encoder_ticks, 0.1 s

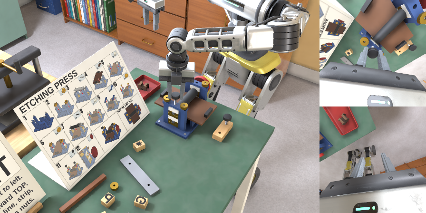R joints 132 66 -115 133 -68 89 -117, 304 -235 1042, 0 0 -100, 0 -100 0, 48. L joints 111 26 -112 86 -70 79 99, 490 112 996, 0 0 -100, -70 72 0, 28. Torso joints 407. Base. Camera 1111 743 1761, -48 -55 -68, -75 66 0
3554,2794,734,3562,1269,3058,722,48,3312,2338,769,3029,1252,2945,3178,28,407,0,0,2048

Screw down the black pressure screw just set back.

3553,2795,733,3563,1267,3057,722,48,3295,2344,792,3029,1235,2959,2842,0,408,0,0,2048
